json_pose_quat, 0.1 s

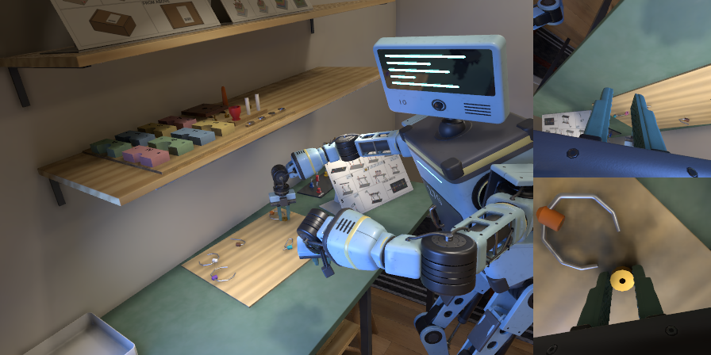R 569 -506 25, 1 0 -100, -100 -7 -1, 24. L 504 126 229, -12 -52 -84, 98 -18 -3, 22. Base. Camera 637 1071 916, -1 -92 -40, -99 6 -12
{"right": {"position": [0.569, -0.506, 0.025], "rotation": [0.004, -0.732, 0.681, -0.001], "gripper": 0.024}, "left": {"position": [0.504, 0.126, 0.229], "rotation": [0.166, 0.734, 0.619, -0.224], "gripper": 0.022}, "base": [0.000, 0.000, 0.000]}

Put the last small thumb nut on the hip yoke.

{"right": {"position": [0.568, -0.506, 0.037], "gripper": 0.000}}
